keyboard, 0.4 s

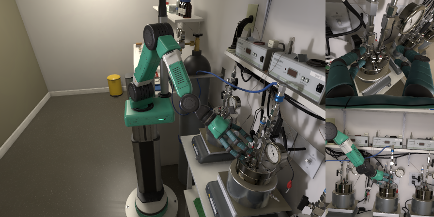R 282 478 521, 75 47 -47, -41 -23 -88, 69, tips 18 -40 146, 18 45 147, -18 45 147, -18 -46 146. Camera 792, -1 51 86, 100 3 0

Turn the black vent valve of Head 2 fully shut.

> d13 r13 w3 z12 thumb 1 -6 0
